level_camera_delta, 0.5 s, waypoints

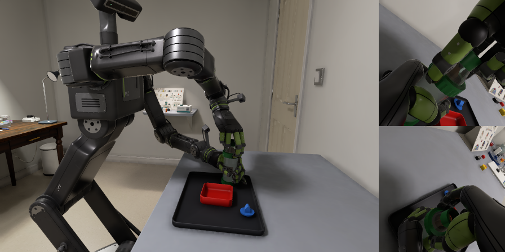R 140 226 672, 0 100 0, 35 0 -94, 49, tips 15 14 124, 24 78 126, 6 79 125, -10 40 64, -21 39 58. L 143 284 626, -3 15 -99, -100 0 3, 1, tips 14 -30 121, 20 -47 123, 4 -46 121, -12 -48 122, -28 -85 110. Base. Camera 345, 0 20 98, 100 0 0

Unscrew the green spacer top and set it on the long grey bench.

R501499499501394500484t502536491i498481496m500481495r500500494l501500495 L500501500500500500499t501492499i500512494m500500500r500500500l500499500 B500500500
